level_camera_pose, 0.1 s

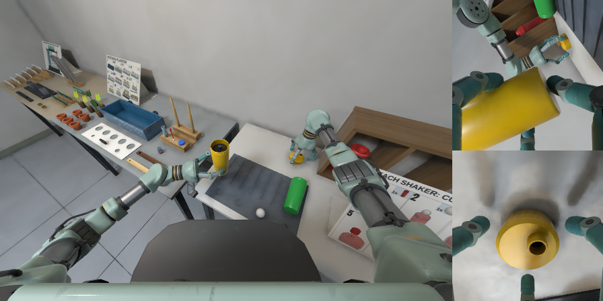R 377 614 507, 0 100 0, 24 0 -97, 92, tips 0 -54 147, 47 27 147, -47 27 146. L -21 496 353, 99 0 16, 0 100 0, 56, tips 0 32 146, 33 -19 146, -34 -19 146. Base. Head 0 48. Camera 1444, 0 75 67, 100 0 0
R594654377500600500524500403092t500500500i500500500m500500500 L495624338599500516500600500056t500500500i500500500m500500500 B500500500 E500500

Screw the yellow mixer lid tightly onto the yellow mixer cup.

R594656377500600500524500403092 L495624338599500516500600500041t500494498i466508486m534508487 E501500
